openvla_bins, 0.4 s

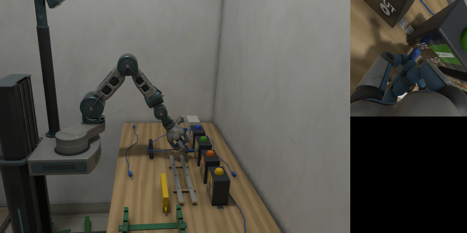R 57 180 1590, 51 79 35, 11 34 -93, 5, tips 0 -12 158, -23 0 99, 0 13 158, 10 0 138. Base. Camera 770, 4 -94 -34

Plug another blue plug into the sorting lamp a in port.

142 127 130 128 128 128 4 128 128 128 128 128 128 128 126 128 128 128 128 128 128 128
